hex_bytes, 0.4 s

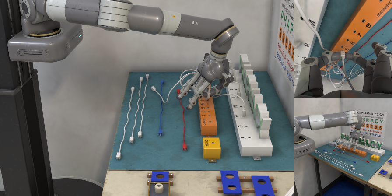R 205 786 1620, -16 97 20, -89 -5 -46, 6, tips 0 -17 157, 30 94 176, 0 12 160, -30 105 172. Base. Camera 1660, -1 44 90, 100 3 0

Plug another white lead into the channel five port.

8147F98647FDA1481CFFF800800800800800800800800800800800800800800800
